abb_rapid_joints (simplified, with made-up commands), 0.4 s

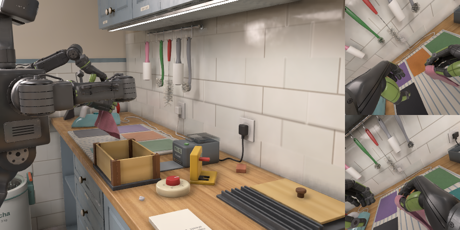R joints 90 -5 -98 101 -163 95 -4, 501 180 196, 63 68 -37, 73 -68 0, 0, tips 17 45 122, 21 58 125, 4 60 125, -12 54 122, -28 56 110. L joints 95 61 -70 104 81 -80 28, 511 274 236, 0 1 -100, -97 26 0, 41, tips 15 -19 124, 21 -75 125, 4 -75 125, -13 -74 122, -27 -75 109. Torso joints 437. Base. Camera -303 -1184 406, 65 74 -17, 75 -66 -1
T_ROB_R: MoveAbsJ [90.5,-4.9,-97.7,100.9,-162.9,94.9,-3.7], v10, fine, tool0;
T_ROB_R: g_MoveTo 0.0;
T_ROB_R: Set_thumb [16.6,44.9,121.5];
T_ROB_R: Set_index [21.1,58.0,125.0];
T_ROB_R: Set_middle [3.6,59.8,124.9];
T_ROB_R: Set_ring [-12.0,53.9,121.8];
T_ROB_R: Set_little [-27.9,56.3,109.6];
T_ROB_L: MoveAbsJ [94.9,61.4,-70.0,104.4,80.5,-80.2,27.8], v10, fine, tool0;
T_ROB_L: g_MoveTo 40.5;
T_ROB_L: Set_thumb [14.9,-19.1,124.2];
T_ROB_L: Set_index [21.0,-74.6,125.4];
T_ROB_L: Set_middle [4.1,-74.6,125.3];
T_ROB_L: Set_ring [-12.6,-74.2,121.9];
T_ROB_L: Set_little [-27.2,-74.6,109.3];
Set_torso [437.0];
Set_base [0.0,0.0,0.0];

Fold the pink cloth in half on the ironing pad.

T_ROB_R: Set_thumb [17.7,56.9,116.4];
T_ROB_R: Set_index [20.3,47.1,120.9];
T_ROB_R: Set_middle [4.2,55.6,123.3];
T_ROB_R: Set_ring [-12.1,53.8,121.8];
T_ROB_R: Set_little [-27.7,56.9,109.5];
T_ROB_L: g_MoveTo 40.4;
T_ROB_L: Set_thumb [15.2,-19.2,124.3];
T_ROB_L: Set_index [21.1,-75.1,125.2];
T_ROB_L: Set_middle [4.1,-75.1,125.0];
T_ROB_L: Set_ring [-12.8,-74.1,121.8];
T_ROB_L: Set_little [-27.1,-76.6,109.1];
Set_base [-0.1,0.1,0.0];
